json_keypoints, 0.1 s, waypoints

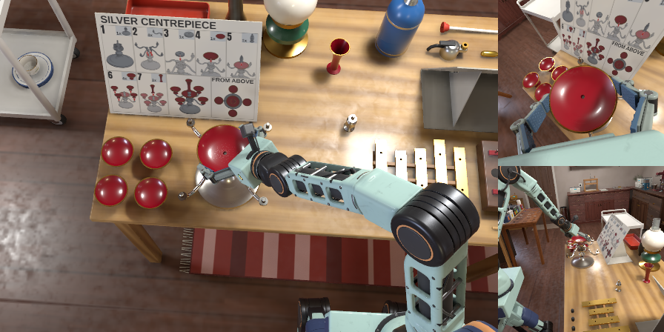R 461 421 199, 47 53 -71, 75 -66 0, 128. Base. Camera -19 340 1381, 35 1 -94, 5 -100 1
{"arm": {"points": [405.4, 357.0, 284.0, 405.5, 469.4, 198.8, 517.2, 372.1, 199.4]}, "base": [0.0, 0.0, 0.000]}

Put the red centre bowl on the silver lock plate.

{"arm": {"points": [405.3, 357.6, 282.2, 408.4, 466.6, 196.1, 514.0, 374.7, 197.5]}, "base": [-0.2, -0.2, 0.000]}
